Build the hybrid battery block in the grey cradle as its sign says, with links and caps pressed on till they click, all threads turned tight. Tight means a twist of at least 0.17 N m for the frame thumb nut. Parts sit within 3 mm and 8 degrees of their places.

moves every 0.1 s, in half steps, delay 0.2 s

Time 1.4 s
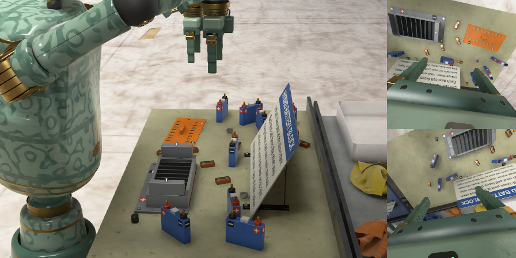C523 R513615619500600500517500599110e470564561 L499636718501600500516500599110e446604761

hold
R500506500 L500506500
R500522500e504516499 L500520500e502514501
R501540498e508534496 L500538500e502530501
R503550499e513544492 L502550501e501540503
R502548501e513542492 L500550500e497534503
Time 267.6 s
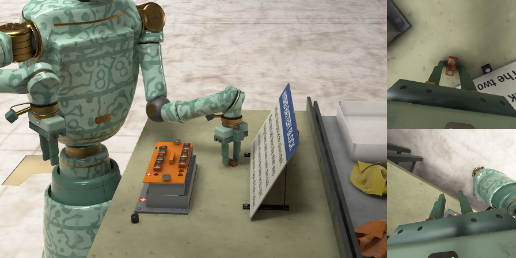C523 R405674605500600500435500576031e335620620 L529724705500600500577500564038e468688740

hold
hold
L498498501500500500462
hold
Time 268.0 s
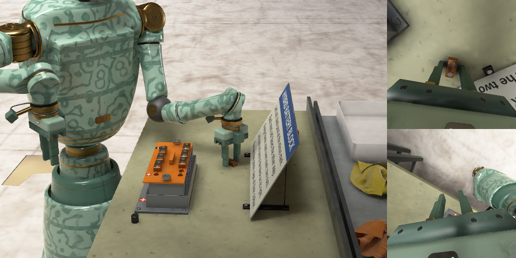C523 R405674605500600500435500576031e335620620 L529725705500600500577500564038e468689741

hold
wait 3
Le513504518
Le529510538
Le541510552
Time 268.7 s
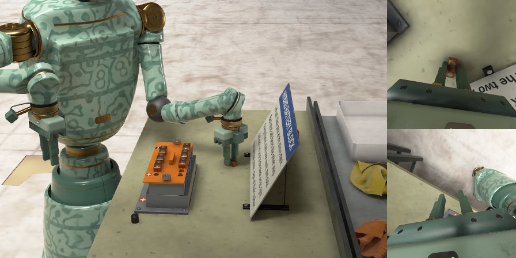C523 R405674605500600500435500576031e335620620 L529725705500600500577500564021e469689742

L500500500e547506557
Le554500560
Le561496562
Le568488565
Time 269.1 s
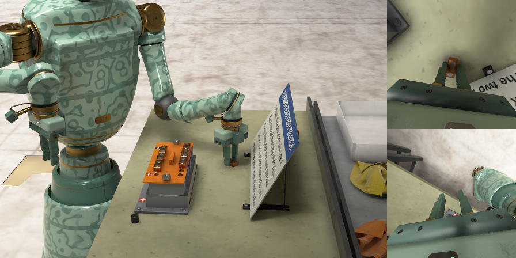C523 R405674605500600500435500576031e335620620 L529725705500600500577499564021e478690753

Le574480563
L498500501e577470561
Le578462555
L498500501498502501500e578454548
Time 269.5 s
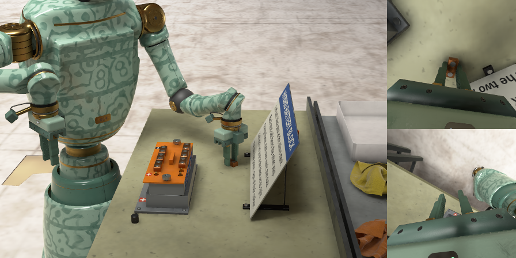C523 R405674605500600500435500576031e335620620 L529725705501600501577499564021e493686766

Le574450539
Le571446531
Le567442522
Le560440516
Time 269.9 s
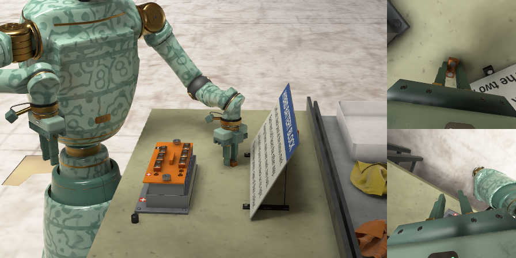C523 R405674605500600500435500576031e335620620 L529725705500600500577500564021e509676774

L500500500e555438508
L497492500e547444504
L497472495500502500500e533460499
L489446481500508500500e521476485
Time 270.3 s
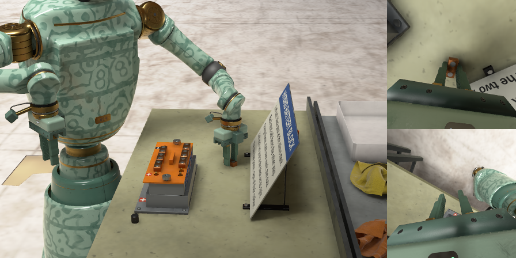C523 R405674605500600500435500576031e335620620 L529725705500600500577500564021e520664776

L471428455500516500500e515482458
L453422430500524500500e517478430
L448422415500530500500
L443428408500534500500
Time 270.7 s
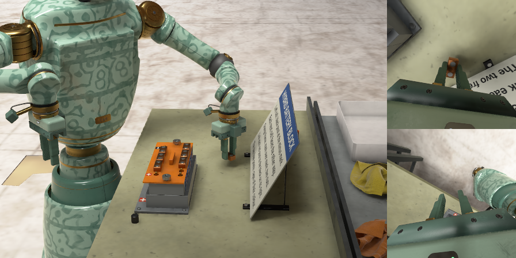C523 R405674605500600500435500576031e335620620 L525714699500600500582500558021e524659768

L439434406500536500500
L438442404500536500500
L436450401498536501500
L433458398498536501500e457484391
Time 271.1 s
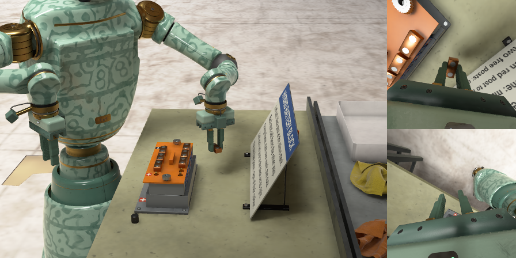C523 R405674605500600500435500576031e335620620 L513699680500600501593499536021e523654746

L432468396497538500500e442490389
L432480396499538498500
L437498403499536498500
L448512419497530500500
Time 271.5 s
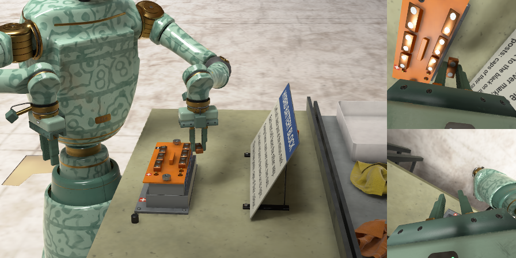C523 R405674605500600500435500576031e335620620 L499692658500600501600500510021e512651723

L468528451497518500500
L486530480497508500500
L498520497
hold
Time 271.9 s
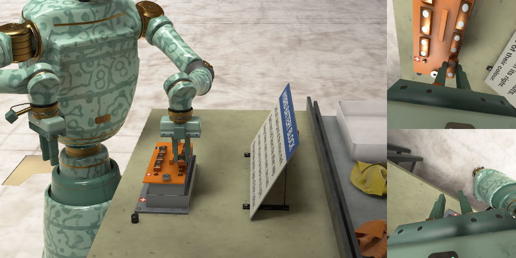C523 R405674605500600500435500576031e335620620 L490695643501600501600499492021e501651713

hold
hold
L501500502
L501504502
L500508503501498502500
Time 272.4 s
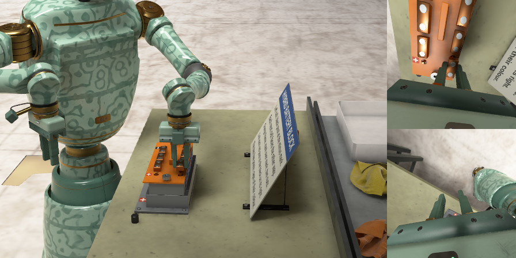C523 R405674605500600500435500576031e335620620 L490697643501600500600499491021e501652714

L498510501
L498510501
L498510501
L500510503
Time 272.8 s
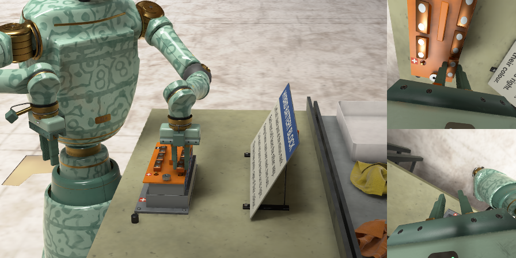C523 R405674605500600500435500576031e335620620 L490699643500600501600500492021e501653714

L501510502
L500510500
L498510501
L498514501
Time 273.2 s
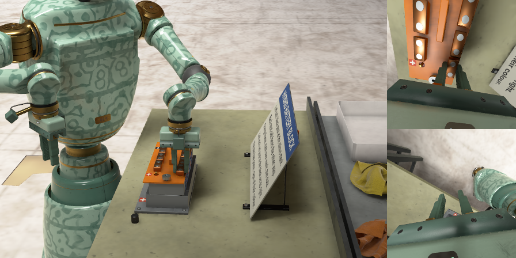C523 R405674605500600500435500576031e335620620 L490701643500600501600500492021e500654714

L498518501
L500524503
L500528503
L500534503
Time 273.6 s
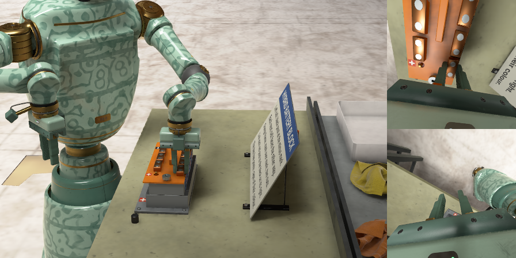C523 R405674605500600500435500576031e335620620 L490701643500600500600500492021e500654714

L502500499500500500500
L500500500
hold
hold
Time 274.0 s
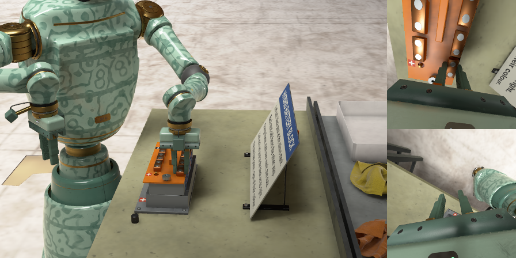C523 R405675605500600500435500576031e335620620 L490702643500600500600500492021e500654714

hold
hold
L498494501
L498492501
L498490501
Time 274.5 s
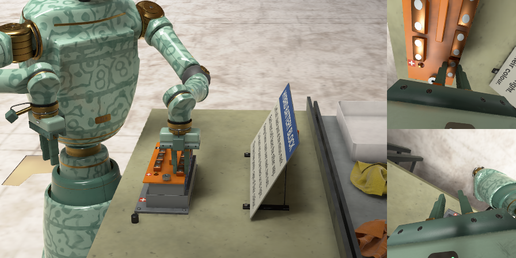C523 R405674605500600500435500576031e335620620 L490702643500600500600500492021e500654714

hold
hold
L498496501
hold
hold
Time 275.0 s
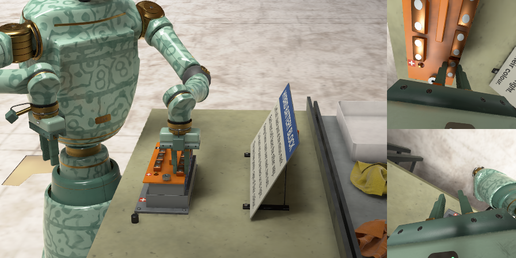C523 R405674605500600500435500576031e335620620 L490702643500600500600500492021e500654714

hold
L498498501
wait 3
L498498501500500500510
hold
hold
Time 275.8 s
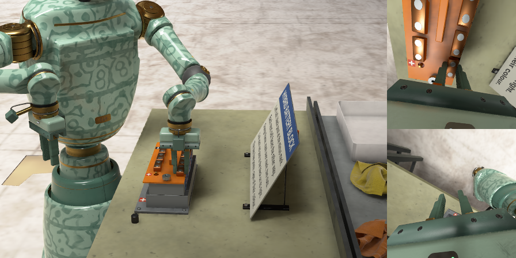C523 R405674605500600500435500576031e335620620 L490702643500600500600500492027e500654714

L501500502
L502494503
L505474511
L510456528501500502506
